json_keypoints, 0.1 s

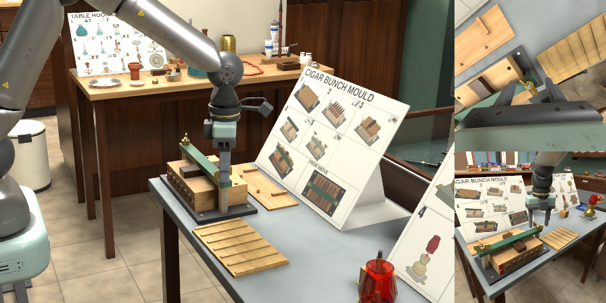R 518 -115 113, 0 0 -100, -43 -91 0, 62. Camera 42 -1221 612, 37 86 -35, 92 -40 0
{"arm": {"points": [517.7, -115.0, 233.4, 534.9, -78.2, 113.3, 500.2, -152.2, 113.4]}}

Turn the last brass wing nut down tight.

{"arm": {"points": [515.4, -111.4, 232.1, 532.8, -74.6, 112.1, 498.0, -148.5, 112.2]}}
